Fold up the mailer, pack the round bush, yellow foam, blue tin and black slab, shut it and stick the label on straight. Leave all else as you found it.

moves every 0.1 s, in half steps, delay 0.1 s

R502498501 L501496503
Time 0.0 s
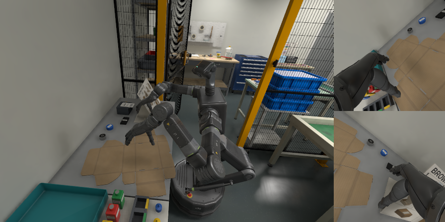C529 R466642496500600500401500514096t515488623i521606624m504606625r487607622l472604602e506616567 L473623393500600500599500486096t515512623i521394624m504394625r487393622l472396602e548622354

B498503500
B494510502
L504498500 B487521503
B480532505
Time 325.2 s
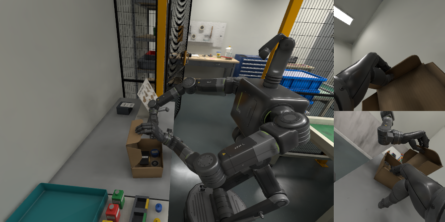C529 R487662456501592460504460408096t515488623i521606624m504607626r487607622l472604602e546589507 L466620412400508497508600499000t515462624i520450625m504450626r488450622l473449609e543612345

L492546498
Rm500492501 L492534498
Lt505468484m501509495l499499501
L499516498499500496500
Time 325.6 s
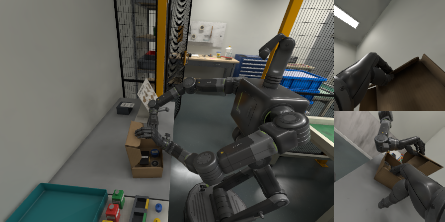C529 R487662456501592460504460408096t515488623i521605624m504606625r487607622l472604602e546589507 L465625412400502496502600500000t515462624i520449626m503448626r488449622l473451608e544615350

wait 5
Rm501493502
hold
Ri500496501
hold
hold
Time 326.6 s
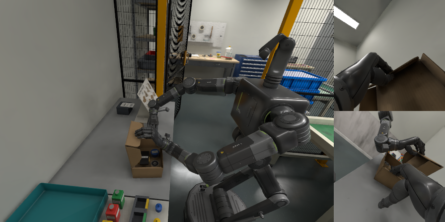C529 R487662456501592460504460408096t515488623i521606624m504606625r487607622l472604602e546589507 L466625412400501496501600500000t515461624i520449626m503448626r488449622l473450609e544615350

hold
L499506498502500484500t503482493i500511496m501506497r500504498l500501500
L498500497503500472500t500498500i500501500m500501500r500501500l500501500
Rm501493502 L498494497502500464500t500501500i500499500m500499500r500499500l500499500
Ri500495501 L498492497502500464500t500501500i499499500m500499500r500499500l500497500
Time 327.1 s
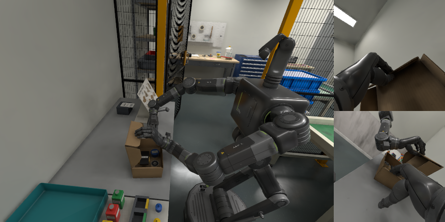C529 R487662456501592460504460408096t515488623i521606624m504606625r487607622l472604602e546589507 L465625412400508496508600500000t515463624i520448626m503447626r487448622l473451609e544614348

Ri500494501 L498488497502500467500t500501499i499497500m500499499r500498499l500496500
Ri500493502 L498486497502500467500t500501499m500498499r500498499l500496500
Ri500491502 L498484497500498468500t500507499i500489499m500490499r501492499l500492500e494476477
Ri500489503 L497484495500498468500t500514500i501486497m501486499r501490499l500483500e492474481
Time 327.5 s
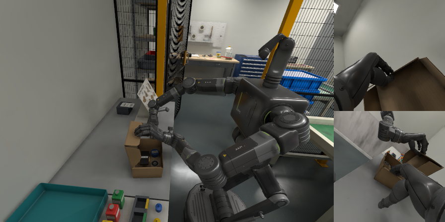C529 R487662456501592460504460408096t515488623i521605624m504607625r487607622l472604602e546589507 L465623412405532497532595502006t515465624i519446627m503444626r487445622l473446609e543610341

Ri500488503 L497482495500500468500t500516501i502477496m501485500r500486500l499480500e492474484
Ri500487503m500494501 L498484497502500467500t500517501i503471495m501484500r500483500l498481500e493476486
L498484497502500464500t500517500i502478499m500484500r500478500l499482500
Ri499488503 L496486498501500463500t501518500i500487502m500483500r500478500l501485500
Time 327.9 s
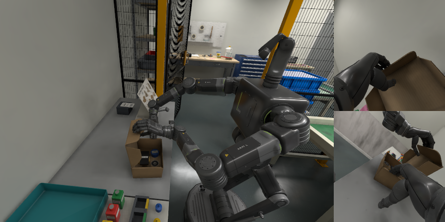C529 R486662456501592460504460408096t515488623i522603624m505605625r487607622l472604602e546589507 L465622412413549496549587502042t514481624i521422623m504427625r488430622l472426609e542607339

Ri499488503 L494490499502500460500t501518500i499491503m500483500r500481500l501486498
Rm500496501 L493490500502500457500m500487500r500488500l501491497
L493492500502500457500t500504500l500493497e485466503
L492494498502500457500
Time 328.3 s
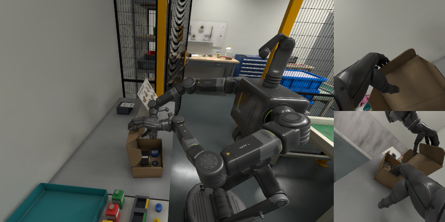C529 R487662456501592460504460409096t515488623i521603625m504605625r487607622l472604602e546589507 L464621412429570497570571503083t515503624i521405625m504406625r488405622l473408608e540602338

Rm500497501 L492494498501500458500
L492494498502500457500
L494494499502500457500
L494496499502500457500
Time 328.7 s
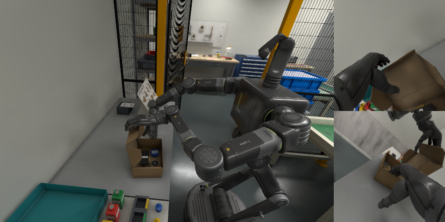C529 R487662456501592460504460409096t515488623i521603625m504605625r487607622l472604602e546589507 L464620412452587498587548504084t515503624i521404625m504404625r488403622l473406607e538596340

Rm499497501 L497496499502500457500
Rm499498501 L498498501502500457500e488468525
L499498498502500457500
L496498498501500458500
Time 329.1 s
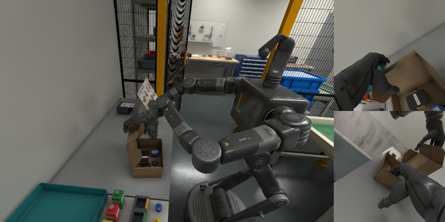C529 R487662456501592460504460409096t515488623i521603625m504606625r487607622l472604602e546589507 L464621412482598499598518504084t515503624i521404625m504404625r488403622l473405607e535589345

Rm500498501 L497500499502500457500
L497502499502500457500
L498502497502500457500
L501502497500500461500
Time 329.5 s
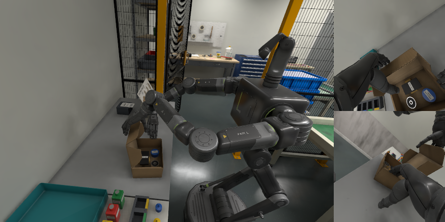C529 R487662456501592460504460409096t515488623i521603625m504606625r487607622l472604602e546589507 L464621412508600501600492504084t515503624i521404625m504404625r488403622l473405607e533586351

L522498500499500474500
L547496502500500490500
Rm500498501 L565500499
L572506499
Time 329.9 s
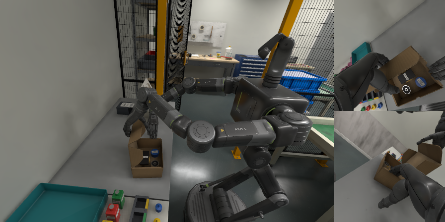C529 R486662456501591460504460409096t515488623i521604625m504606625r487607622l472604602e546589507 L468621412526597501596474504084t515503624i521403625m504403625r488403622l473405607e533584356

L572516499e508524458
L569526502m500501500
L553540500i501502501
L536550500500500500500m500502500
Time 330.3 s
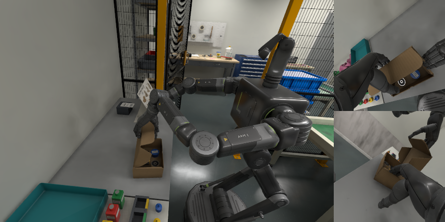C529 R487662456501592460504460409096t515488623i521604625m504606625r487607622l472604602e546589507 L482624412525597501597475504085t515503624i521403625m504403625r488403622l473405607e534589347

L517556500499500503500
L506552498501500504500
L502538499
Rm501498501 L499522498t500492501i500503500m501502501
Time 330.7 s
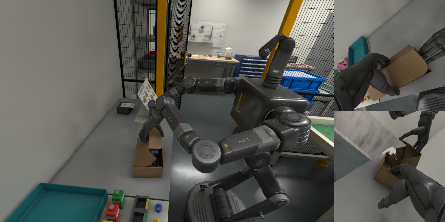C529 R487662456501592460504460408096t515488623i521604625m504606625r487607622l472604602e546589507 L486633413521598502598479504093t515510623i522402625m504403625r488403622l473405607e537596344

Lt500490502r500504500l499501500
L501514497t500486503i499504501m500504501r500505500
hold
Lr500501500
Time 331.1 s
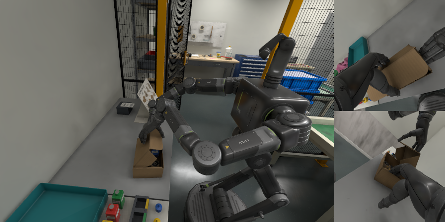C529 R487662456501592460504460408096t515488623i521604625m504606625r488606622l472604602e546589507 L486634413520598502598480504092t515509623i521402625m504402625r488405621l473409608e537596344

L499506498499500496500t500493501i500503501r500501500l499498499
Lt500497500i500503500m500502500
hold
Rm500498500
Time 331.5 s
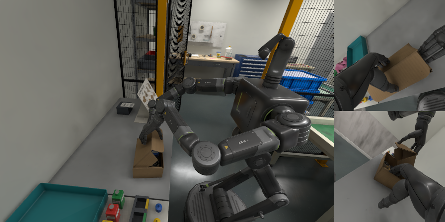C529 R487662456501592460504460409096t515488623i521604625m504607626r487607622l472604602e546589507 L486635413522597501597478504078t515499625i521406626m504406625r488407622l473411609e537596344

Lt500497500m500502500r500501500l500497499
Lm500501500l500498499
Lt500499500i500501500
Lt499500500i501500500
Lt500501500m500500501l499497499
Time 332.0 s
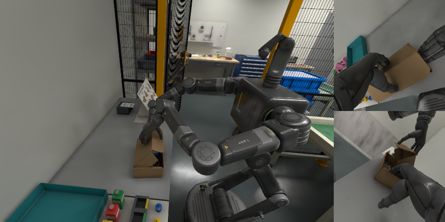C529 R487662456501592460504460408096t515488623i521604625m504606625r487607622l472604602e546589507 L486635413523597501597477504078t515499625i521406626m504407625r488408622l474412609e537596344

Li500499500
Lt500501500
Rm499498501
Lt500501500
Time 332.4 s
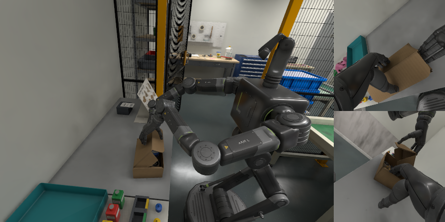C529 R487662456501592460504460408096t515488623i521604625m504606625r487607622l472604602e546589507 L486635413523597501597477504079t515500625i521405626m504406626r488408622l473411609e537596344

hold
hold
hold
Rm500498501
hold
hold
hold
Ri500488503
hold
hold
Rm500497501
hold
hold
hold
hold
Rm501497501
hold
hold
Rm500497501
hold
hold
hold
hold
hold
hold
Rm500496501
hold
hold
hold
hold
Rm499497501
hold
hold
hold
hold
hold
hold
Rm500496501
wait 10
Rm501497502
hold
hold
hold
hold
